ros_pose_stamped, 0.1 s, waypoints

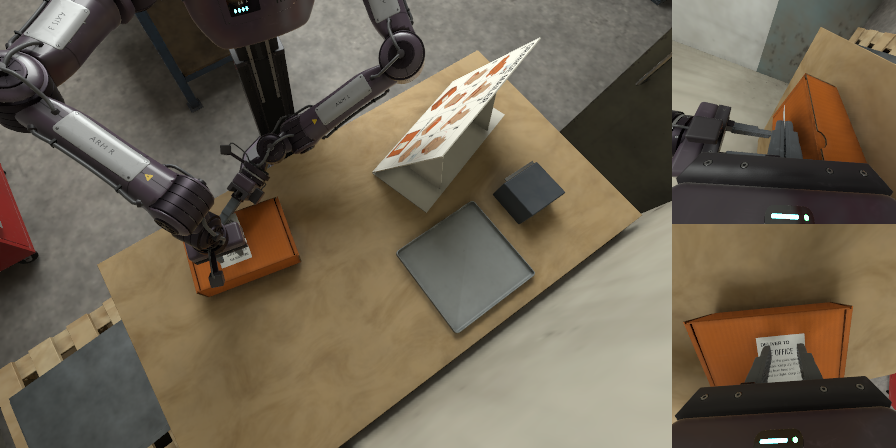R 542 -269 995, -1 0 -100, -4 -100 0, 36. L 454 -260 994, 48 -83 -27, -37 8 -92, 0. Base. Camera 815 -123 1786, -29 13 -95, 40 92 1
right_pose: {position: {x: 0.5417, y: -0.2690, z: 0.9948}, orientation: {x: 1.000, y: -0.018, z: -0.003, w: 0.000}}
right_gripper: {position: 0.0363}
left_pose: {position: {x: 0.4541, y: -0.2601, z: 0.9941}, orientation: {x: -0.315, y: 0.732, z: -0.600, w: 0.073}}
left_gripper: {position: 0.0003}
base: {forward: 0.0000, left: 0.0000, turn_left: 0.000}

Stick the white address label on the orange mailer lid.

right_pose: {position: {x: 0.5419, y: -0.2661, z: 0.9787}, orientation: {x: 1.000, y: -0.017, z: 0.005, w: -0.003}}
left_pose: {position: {x: 0.4493, y: -0.2615, z: 0.9841}, orientation: {x: -0.315, y: 0.732, z: -0.599, w: 0.073}}
left_gripper: {position: 0.0000}
base: {forward: 0.0000, left: -0.0008, turn_left: 0.000}
